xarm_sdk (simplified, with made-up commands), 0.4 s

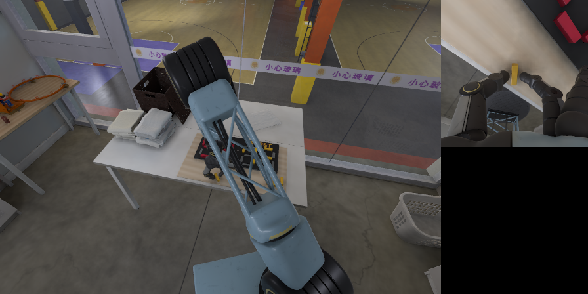R 644 84 36, 0 0 -100, 24 -97 0, 20, tips 0 -23 176, 30 125 157, 0 21 178, -30 124 157. Camera 18 188 928, 67 -13 -73, -19 -98 0
arm.set_servo_cartesian([644.1, 84.1, 36.5, 179.9, 0.0, 13.7])
arm.set_gripper_position(112)
arm.move_thumb(0.0, -22.5, 175.6)
arm.move_index(30.3, 124.6, 157.1)
arm.move_middle(0.0, 20.8, 178.0)
arm.move_ring(-30.3, 124.1, 157.0)

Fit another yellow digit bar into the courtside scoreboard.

arm.set_servo_cartesian([644.4, 84.0, 35.0, 179.9, -0.1, 13.8])
arm.set_gripper_position(69)
arm.move_thumb(0.0, -18.5, 175.5)
arm.move_index(30.3, 123.8, 157.0)
arm.move_middle(0.0, 15.8, 177.9)
arm.move_ring(-30.3, 123.5, 157.6)
